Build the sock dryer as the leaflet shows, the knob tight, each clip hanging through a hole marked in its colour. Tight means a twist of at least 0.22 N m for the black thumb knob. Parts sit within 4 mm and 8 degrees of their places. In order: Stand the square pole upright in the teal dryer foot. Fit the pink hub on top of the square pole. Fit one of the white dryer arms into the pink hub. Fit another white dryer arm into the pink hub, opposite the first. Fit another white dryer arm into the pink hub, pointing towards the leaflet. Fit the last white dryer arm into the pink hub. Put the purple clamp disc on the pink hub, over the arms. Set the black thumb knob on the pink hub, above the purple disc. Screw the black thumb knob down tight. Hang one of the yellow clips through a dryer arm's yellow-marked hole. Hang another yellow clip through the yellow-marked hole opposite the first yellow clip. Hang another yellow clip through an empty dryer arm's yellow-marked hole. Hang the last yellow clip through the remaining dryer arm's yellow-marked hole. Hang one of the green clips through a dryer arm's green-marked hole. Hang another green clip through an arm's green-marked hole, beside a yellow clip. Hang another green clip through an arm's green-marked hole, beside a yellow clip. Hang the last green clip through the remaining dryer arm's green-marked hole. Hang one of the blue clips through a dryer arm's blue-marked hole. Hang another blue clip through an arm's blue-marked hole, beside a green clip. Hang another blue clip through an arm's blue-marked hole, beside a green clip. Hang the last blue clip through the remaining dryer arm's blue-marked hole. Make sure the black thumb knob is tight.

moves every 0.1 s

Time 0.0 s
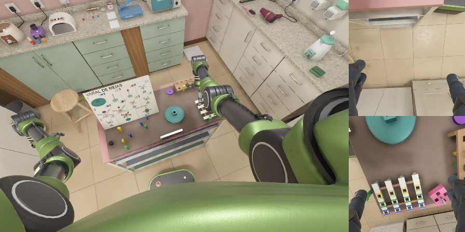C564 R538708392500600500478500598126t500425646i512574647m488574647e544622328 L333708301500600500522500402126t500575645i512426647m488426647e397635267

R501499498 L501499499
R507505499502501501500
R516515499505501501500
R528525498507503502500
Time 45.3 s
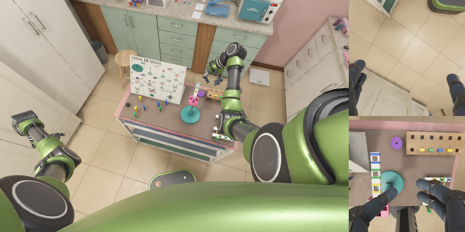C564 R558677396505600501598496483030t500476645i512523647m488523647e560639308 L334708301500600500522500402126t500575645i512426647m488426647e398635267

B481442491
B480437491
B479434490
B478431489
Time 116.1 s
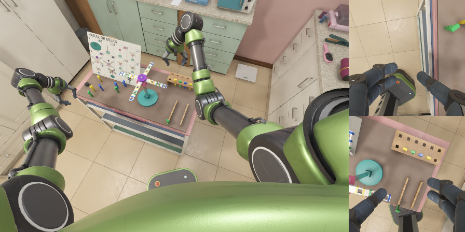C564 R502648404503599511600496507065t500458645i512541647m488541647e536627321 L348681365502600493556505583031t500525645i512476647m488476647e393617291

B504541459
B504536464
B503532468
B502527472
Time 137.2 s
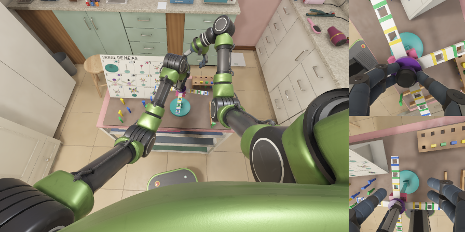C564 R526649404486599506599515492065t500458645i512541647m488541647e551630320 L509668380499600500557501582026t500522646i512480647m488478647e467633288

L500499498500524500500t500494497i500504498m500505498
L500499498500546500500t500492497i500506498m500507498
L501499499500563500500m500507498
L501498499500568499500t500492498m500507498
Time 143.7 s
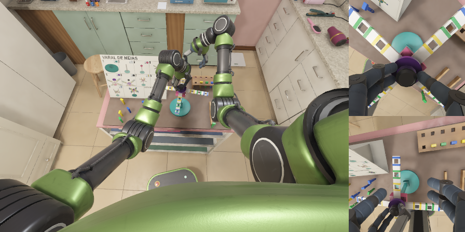C564 R526649404486599506599515492065t500458645i512541647m488541647e551631320 L510667380499600499583501556032t500525645i512476646m488474647e465630292

L499499499501451500500t500496500i500504500m500505500
L499499499501465500500t500495500
Li500505500m500506500
Lt500499500i500504500m500502500
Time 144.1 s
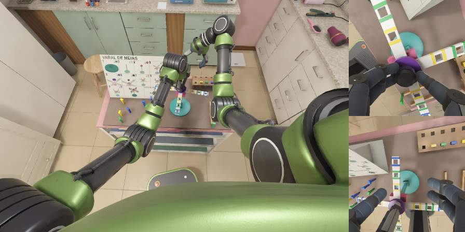C564 R526649404486599506599515492065t500458645i512541647m488541647e551630320 L510667380500600499558501582027t500522646i512479647m488477647e466633288

L499499499500503500500t500497499i500501500m500503499
L500499498500524500500t500494498i500503499m500505498
L500499499500546500500t500491497i500505498m500507498
L500499499500564499500
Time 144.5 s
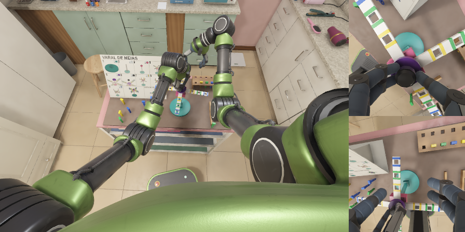C564 R526649404486599506599515492065t500458645i512541647m488541647e551630320 L510668379498600499577502563025t500521645i512480646m488478647e466632289

L501499499500568499500t500491497i500506498m500508498
L501498499500551498500
L501498499500530498500
hold
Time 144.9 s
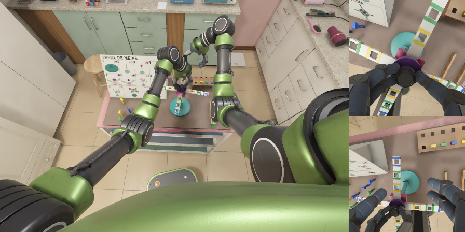C564 R526649404486599506599515492065t500458645i512541647m488541647e551630319 L510668379499600499599501515024t500521645i512480646m488478647e465627296

hold
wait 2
Lt500496499i500503499m500504499
L499498499501498500500t500499500i500501500m500501500
L498499499501485500500t500502500i500498500m500498500
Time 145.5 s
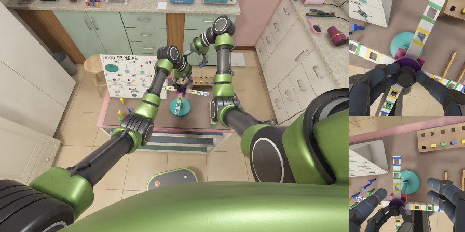C564 R526649404486599506599515492065t500458645i512541647m488541647e551630319 L510667380500600499599500514025t500522645i512480646m488478647e465626296

L498499498500470500500t500503500i500497500m500497500
L498499498500457500500t500503500i500496500m500497500
L499499498500451500500t500502500
L499499498501449500500t500502500i500497500
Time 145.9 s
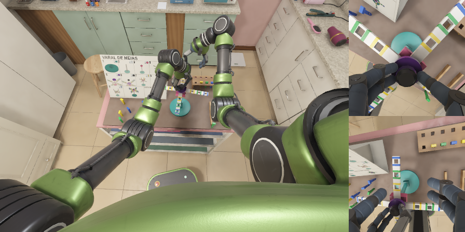C564 R526649404486599506599515492065t500458645i512541647m488541647e551631320 L510667380499600499587501550031t500525645i512477646m488475647e465630292

L499499499501451500500t500496500i500504500m500505500
L499499499501465500500m500506500
L499499499
Lt500499500i500500501m500502499
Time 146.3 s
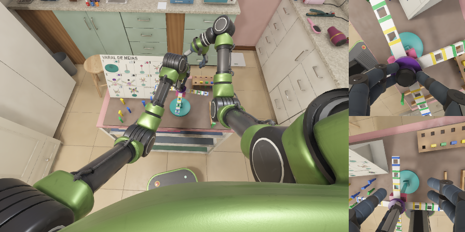C564 R526649404486599506599515492065t500458645i512541647m488541647e551630320 L510667380500600499558501582027t500523646i512479647m488478647e466633288

L499499499500503500500t500496499i500501500m500504499
L500499498500524500500t500493498i500504499m500506498
L500499499500546500500t500491497i500506498m500507498
L500499499500563500500
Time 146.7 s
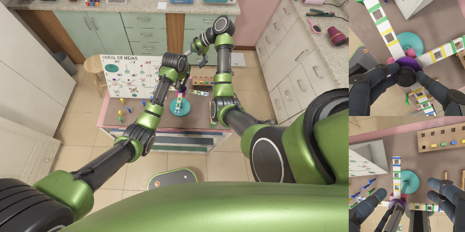C564 R526649404486599506599515492065t500458645i512541647m488541647e551630320 L510668379499600499571501570025t500521645i512480647m488478647e466632289

L500499499500568499500t500494498
L501498499500552498500t500498500i500501500m500502500
L500498499500529498500t500501500i500499500m500499500
L500498499500497499500t500503500i500497500m500498500
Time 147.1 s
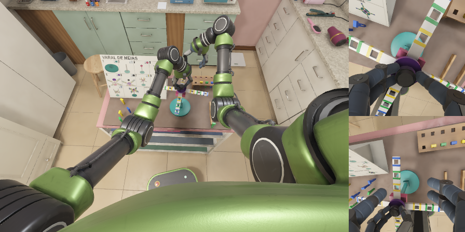C564 R526649404486599506599515492065t500458645i512541647m488541647e551630319 L510667379499600500599501517026t500522645i512479647m488478647e465627296

L499499498500473500500t500504500i500496500m500496500
L499499498501457500500i500496500
L498499498501451500500
L498499499501449500500i500498500
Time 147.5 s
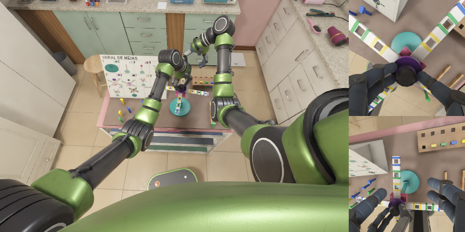C564 R526649404486599506599515492065t500458645i512541647m488541647e551631319 L510667379499600499590501544033t500525645i512476647m488474647e465630291

L498499499501451500500t500496500i500505500m500506499
L500499499501465500500
L499499499t500495500
Lt500499500i500501500m500501500
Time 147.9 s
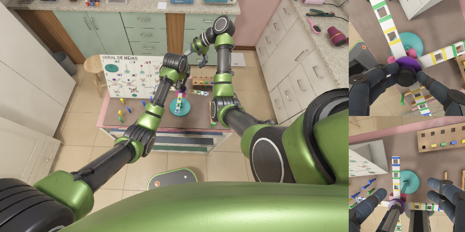C564 R526649404486599506599515492065t500458645i512541647m488541647e551630320 L510667380500600499558501582027t500523646i512479647m488478647e467633288

L499499499500503500500t500497499i500502499m500502499
L500499498500524500500t500494498i500504499m500505499
L500499498500546500500t500491497i500506498m500507498
L500499499500564500500
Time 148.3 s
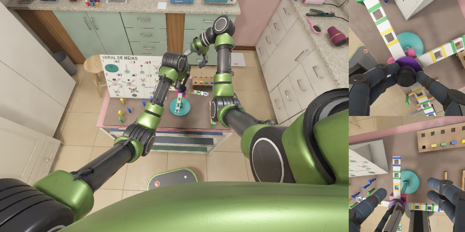C564 R526649404486599506599515492065t500458645i512541647m488541647e551630320 L510668379499600499571501570026t500522645i512480647m488478646e466632289

L500498499500568499500t500494498m500505498
L501498500500552498500t500498500i500501500m500502500
L501498499500528498500t500501500i500499500m500499500
L500498499500497499500t500503500i500497500m500498500
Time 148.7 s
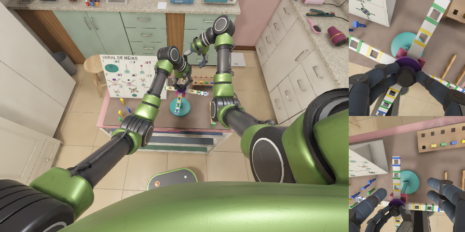C564 R526649404486599506599515492065t500458645i512541647m488541647e551630319 L510667379499600500599501517027t500522645i512479647m488478647e465627296

L499499498500473500500t500504500i500496500m500496500
L498499498500458500500i500497500m500497500
L498499498501451500500i500497500m500498500
L498499499501449500500
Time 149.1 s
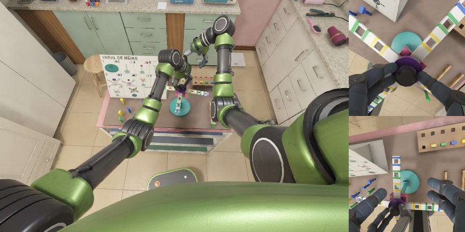C564 R526649404486599506599515492065t500458645i512541647m488541647e551631320 L510667379499600499590501544033t500526645i512476647m488475647e465630292

L499499499501451500500t500496500i500505500m500504500
L500499499501465500500i500505500m500505500
L499499499t500496500i500505500m500505500
Lt500496500i500505500m500505500
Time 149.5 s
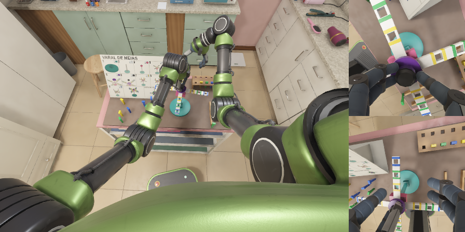C564 R526649404486599506599515492065t500458645i512541647m488541647e551630320 L510667380500600499558501582028t500523645i512479647m488478647e467633288

L499499499500503500500t500498499i500502499m500502499
L500499498500524500500t500495498i500504498m500504498
L500499499500546500500t500492497i500506498m500506498
L500499499500563499500t500491497
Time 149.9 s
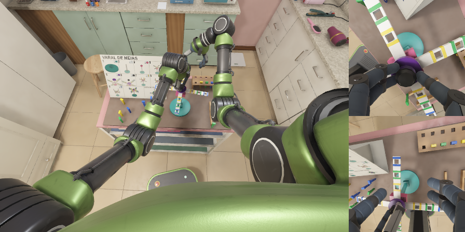C564 R526649404486599506599515492065t500458645i512541647m488541647e551630320 L510668379499600499571502570026t500522645i512480646m488479646e466632289

L500498499500568499500t500494498i500504499m500504499
L501498499500552498500t500498500i500501500m500501500
L501498499500529498500t500501500i500499500m500499500
L500498499500497499500t500503500i500498500m500498500
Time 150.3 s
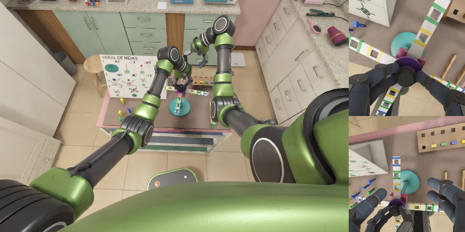C564 R526649404486599506599515492065t500458645i512541647m488541647e551630319 L510668379499600500598501519026t500523645i512479647m488478647e465627296

L499499498500473500500t500503500i500497500m500497500
L498499498500457500500
L498499498501451500500i500497500
L498499499501449500500m500499500
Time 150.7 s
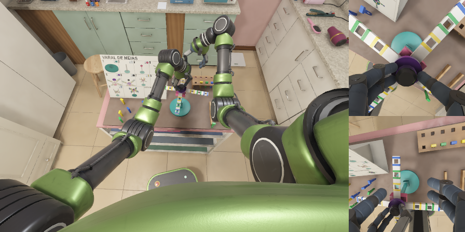C564 R526649404486599506599515492065t500458645i512541647m488541647e551631319 L510667379499600499590501544032t500525645i512477647m488476647e465630292

L499499499501451500500t500497501i500505500m500504500
L500499499501465500500t500496501i500505500m500505500
L499499499t500496500i500505500m500505500
Lt500499500i500501500m500502500
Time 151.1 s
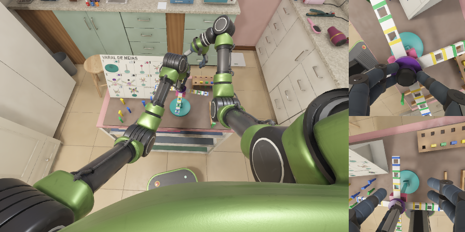C564 R526649404486599506599515492065t500458645i512541647m488541647e551630320 L510667380500600499558501582027t500523646i512479647m488478647e467633288

L499499499501503500500t500496498i500503499m500502499
L500499498500524500500t500493497i500505498m500505498
L500499498500546500500t500490497i500507498m500506498
L500499499500564500500
